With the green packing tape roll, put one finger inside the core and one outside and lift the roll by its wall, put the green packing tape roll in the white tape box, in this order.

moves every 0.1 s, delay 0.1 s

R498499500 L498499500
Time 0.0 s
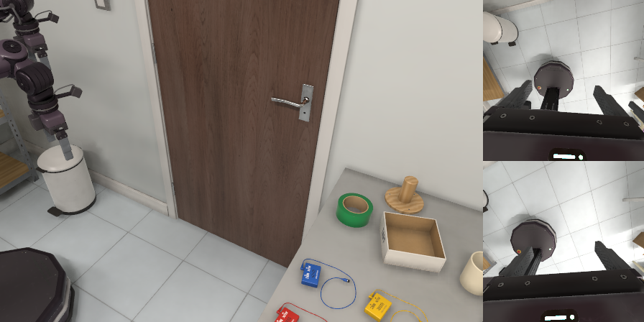C537 R373654469500600500569500428110e319590416 L339628539500600500569500428110e249583534

B501499500
B504495500
L499500500 B508490500
B513486500
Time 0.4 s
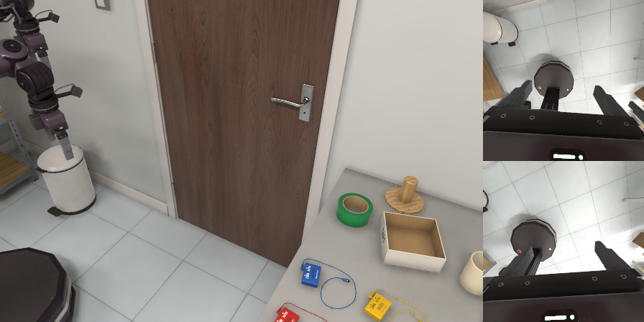C537 R375654469500600500569500428110e321589416 L341627539500600500569500428110e252583534

B517481500
B521476500
B525472500
B528469500
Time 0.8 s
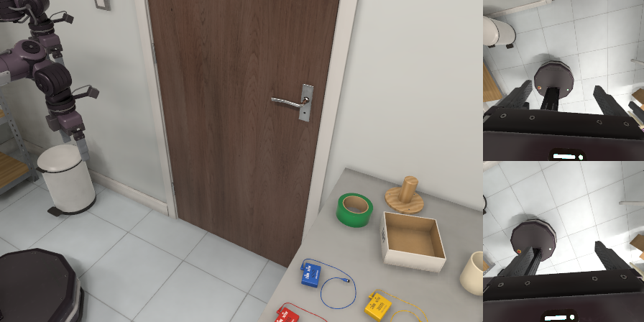C537 R389654468500600500569500428110e335590415 L355628538500600500569500428110e266583533

B531465500
B534462500
B537459500
B539456500
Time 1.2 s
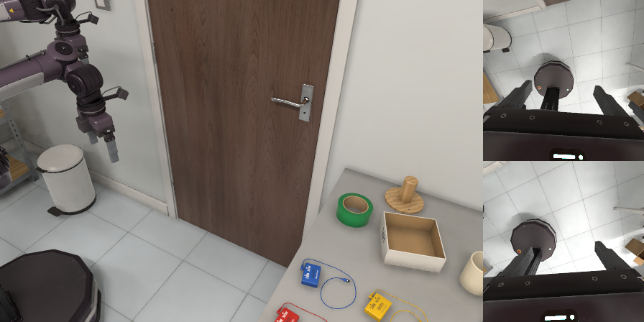C537 R411654466500600500569500428110e357590413 L378628536500600500569500428110e288583531

B541453500
B543451500
B545449500
B546447500
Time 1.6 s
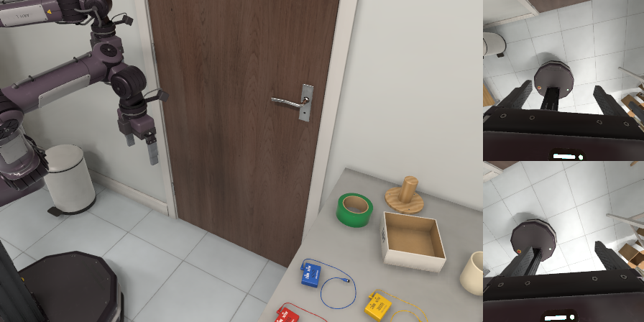C537 R440654463500600500569500428110e386590410 L407628534500600500569500428110e317583529

B547447501
B548447501
B548447500
B547447500
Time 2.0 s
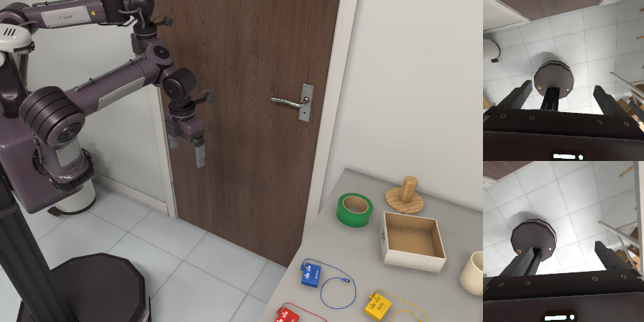C537 R472654461500600500569500428110e418589408 L438628531500600500569500428110e348583526

B546447500
B545448500
B544450500
B542453500
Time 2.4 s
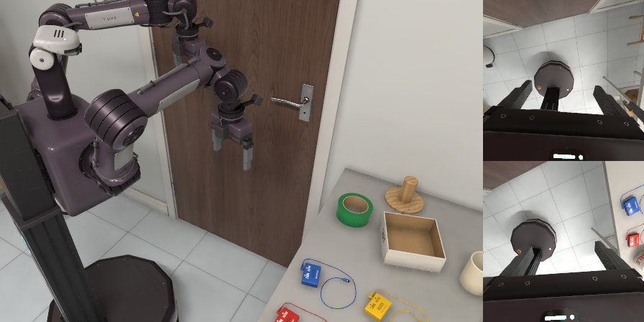C537 R503654458500600500569500428110e448590405 L469628528499600500569500428110e379583523

B540455500
B538457500
B535460500
B532464500
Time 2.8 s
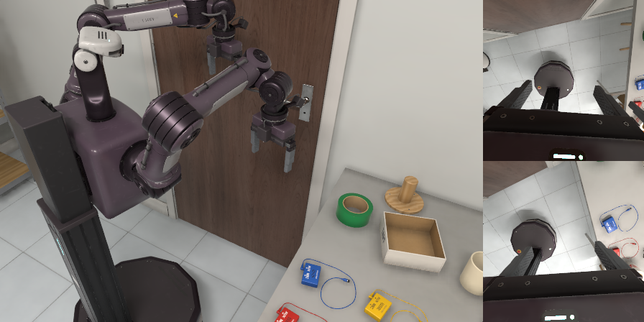C537 R528654456500600500569500428110e474589403 L495628527500600500569500428110e404583521

B529468500
B526471500
B522475500
B518480500
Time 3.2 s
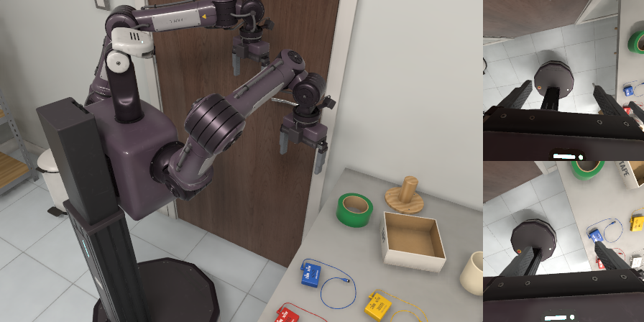C537 R546654455500600500569500428110e491589402 L512628525499600500569500428110e421583520

B514485500
B509489500
B505493500
hold
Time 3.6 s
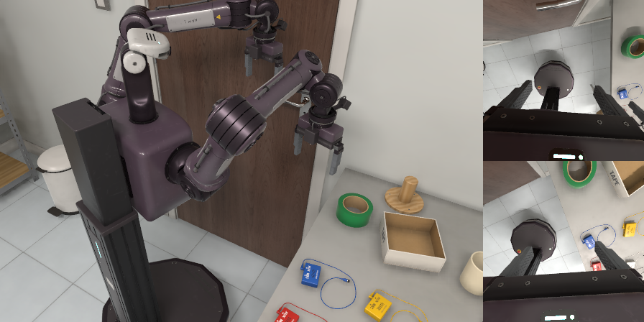C537 R553654454500600500569500428110e498589401 L519628525499600500569500428110e428583519

hold
hold
hold
hold
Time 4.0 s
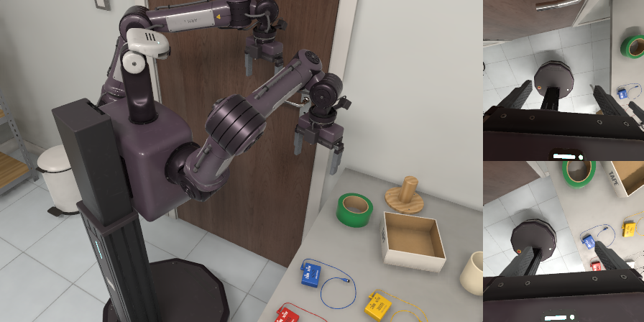C537 R552654454500600500569500428110e498589401 L519628525500600500569500428110e429583519

hold
hold
hold
R502504503500500500460
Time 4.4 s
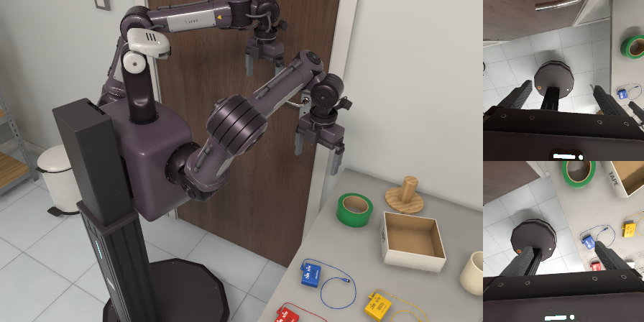C537 R553654454500600500569500428110e498590401 L519628524500600500569500428110e429583519

R507511507500501500460
R515518512500502500460
R520524517500502500500
R524527521500503499500
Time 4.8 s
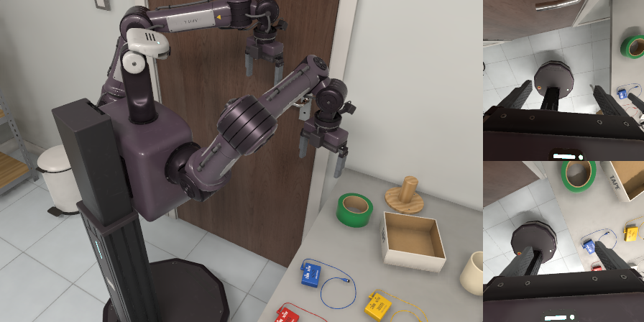C537 R559662459499600500567500426099e507591404 L519628524500600500569500428110e429583519

R527529523501504499460
R529530524501505499469
R529530525500505499500
R528530524500505499500
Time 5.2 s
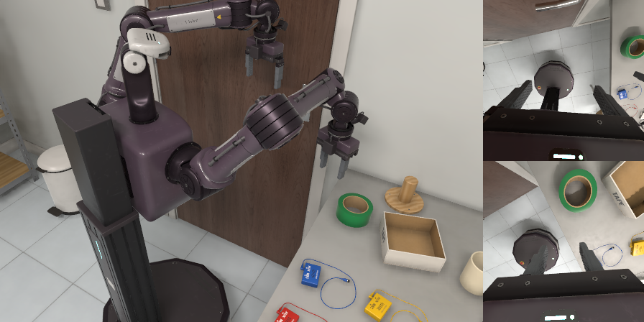C537 R572676470499600500562500422054e520595414 L519628524500600500569500428110e429583519

R527532523501505499500e532519525
R525535522501504499500e533526521
R523537519501504499500e530527521
R518536515500503499500e523522519
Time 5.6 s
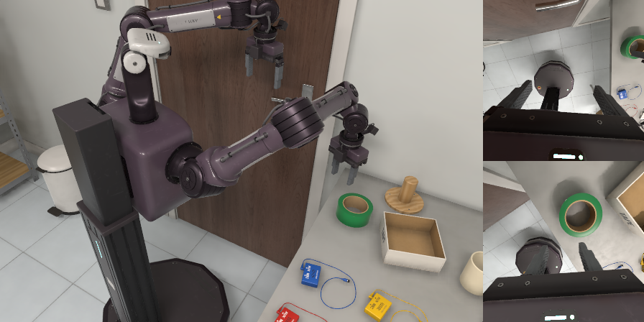C537 R584691479499600500556500417054e533604424 L519628525500600500569500428110e428583519

R513533512500502499500e519521515
R507525508501502499500e515520508
R503517504e510515503
R501508501
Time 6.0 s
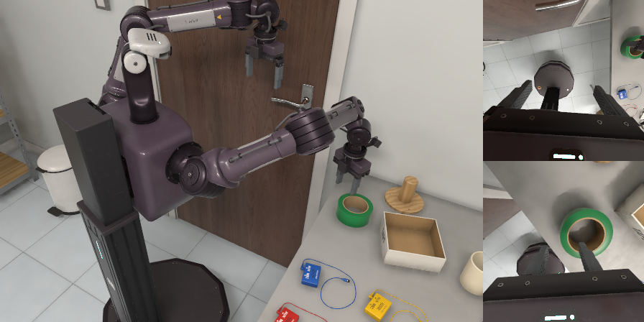C537 R589704483500600500554500416054e540612428 L519628525500600500569500428110e428583519

hold
hold
hold
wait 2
R498498500
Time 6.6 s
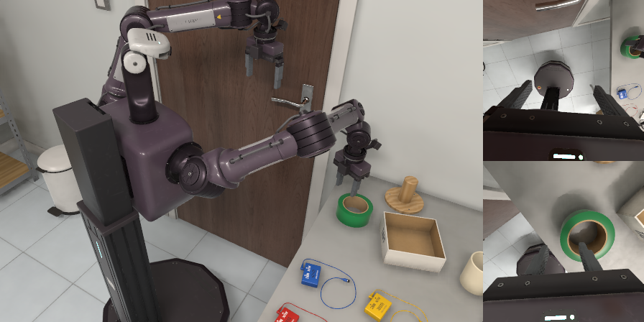C537 R589704483500600500554500416054e540612428 L519628525500600500569500428110e428583519

hold
R498498500
hold
hold
R499505499
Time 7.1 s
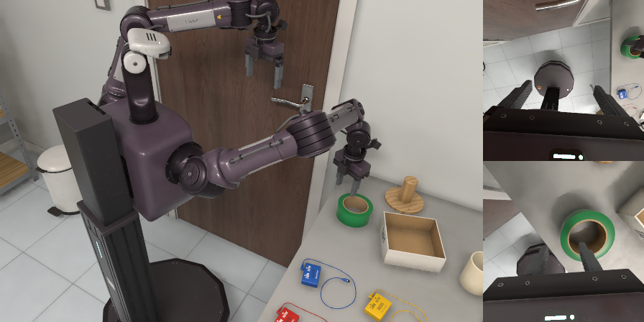C537 R589704483500600500554500416054e540612428 L519628525500600500569500428110e428583519

R499512499
R499519499
R499523500
R499522500
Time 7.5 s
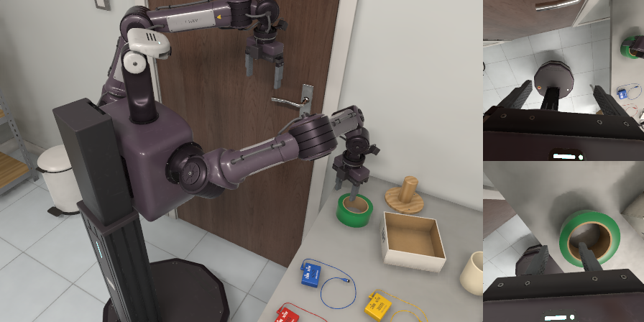C537 R589712483500600500554500416054e542616428 L519628525500600500569500428110e428583519

R499518500
R499513499
R499510500
hold
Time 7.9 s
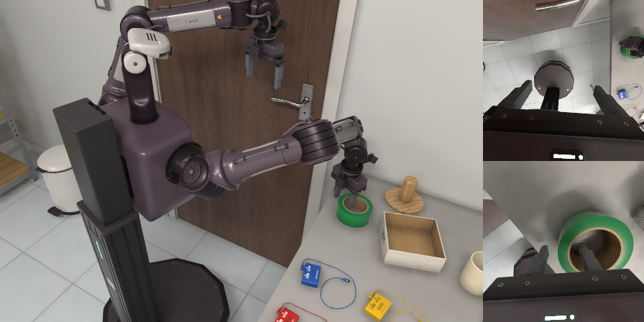C537 R589719482500600500554500416054e544619429 L519628525500600500569500428110e428583519

R499500500
hold
R498499500500500500460
R498499500500500500460
R499499500500500500460
hold
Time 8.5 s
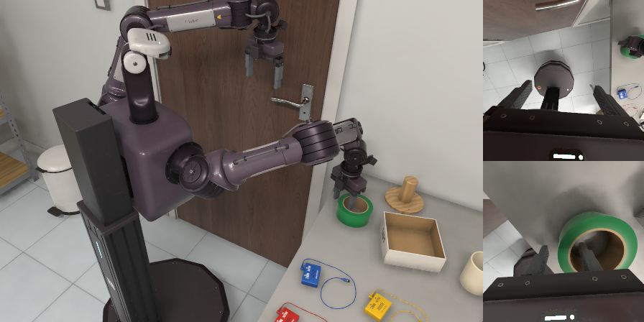C537 R589720483500600500554500416054e544619429 L519628525500600500569500428110e428583519

hold
R498499500500500500460
R498499500500500500467
hold
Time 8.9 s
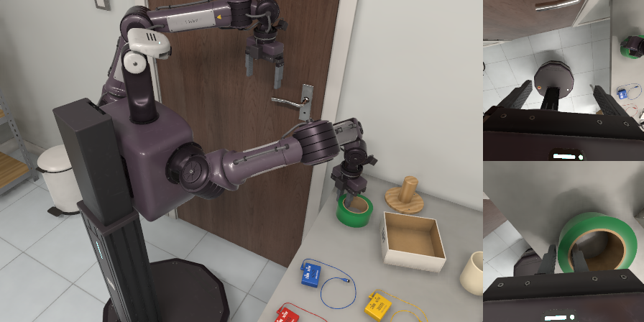C537 R589720483500600500554500416019e544619429 L519628525500600500569500428110e428583519

R499499500
hold
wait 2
R499491500
R499482500
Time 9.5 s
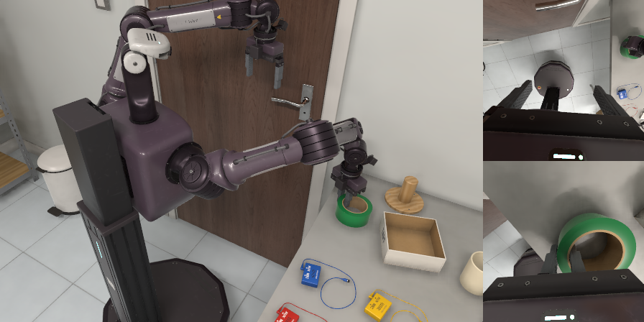C537 R589719483500600500554500416019e543618429 L519628525500600500569500428110e428583519

R498471500
R499461499
R503455495
R509457489
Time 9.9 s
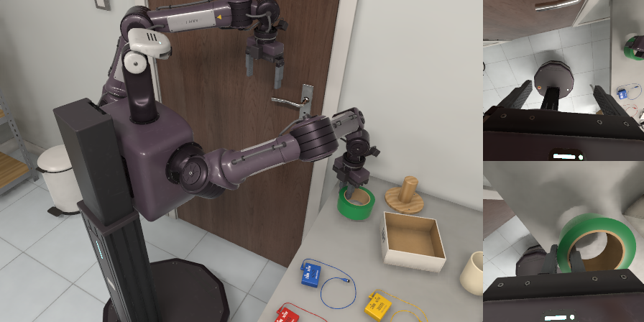C537 R589706482500600501554501416019e540612427 L519628525500600500569500428110e428583519

R520471479
R530486470
R534495466
R534498465
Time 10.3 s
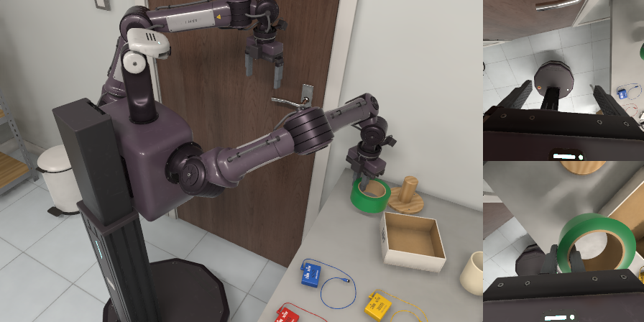C537 R600695472499600501554501416019e539611428 L519628525500600500569500428110e428583519

R534498465
R534498466
R531499469
R526501473
